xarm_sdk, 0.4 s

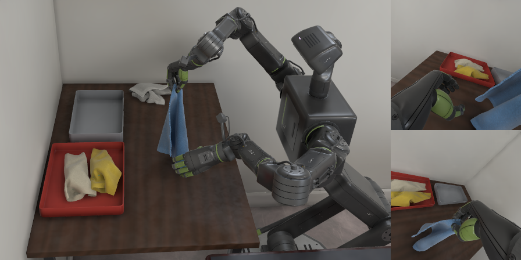R 486 -51 1108, 0 -1 -100, 71 -70 1, 0, tips 16 48 121, 23 59 125, 4 58 124, -13 54 122, -28 55 109. L 473 92 929, 36 -68 -64, -88 -47 1, 39, tips 15 -20 124, 21 -74 125, 4 -74 125, -12 -75 122, -28 -77 109. Base. Camera 633 1393 1935, -12 -82 -56, -99 11 6
right.set_servo_cartesian([486.1, -51.1, 1107.8, 179.4, 0.3, 45.5])
right.set_gripper_position(0)
right.move_thumb(16.3, 48.2, 120.6)
right.move_index(22.8, 59.3, 125.2)
right.move_middle(3.9, 57.7, 124.5)
right.move_ring(-12.6, 53.7, 121.5)
right.move_little(-28.0, 55.2, 109.1)
left.set_servo_cartesian([473.2, 91.9, 928.9, 179.2, -49.9, -61.1])
left.set_gripper_position(349)
left.move_thumb(15.0, -19.7, 124.2)
left.move_index(21.4, -73.9, 125.4)
left.move_middle(4.2, -74.4, 125.3)
left.move_ring(-12.2, -75.2, 121.8)
left.move_little(-28.0, -77.4, 109.3)
base.move(0.0, 0.0, 0.0)

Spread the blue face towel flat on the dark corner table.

right.set_servo_cartesian([486.1, -51.3, 1108.1, 179.4, 0.3, 45.5])
right.move_thumb(19.8, 70.9, 107.7)
right.move_index(20.2, 41.5, 117.9)
right.move_middle(4.4, 50.0, 121.1)
right.move_ring(-12.6, 54.3, 121.5)
right.move_little(-27.9, 55.2, 109.1)
left.set_servo_cartesian([473.1, 91.9, 929.0, 179.2, -49.9, -61.1])
left.set_gripper_position(350)
left.move_thumb(15.0, -19.9, 124.2)
left.move_index(21.0, -74.3, 125.4)
left.move_middle(4.2, -75.1, 125.3)
left.move_ring(-12.3, -75.7, 121.6)
left.move_little(-27.9, -77.7, 109.3)
base.move(-0.1, 0.0, 0.0)
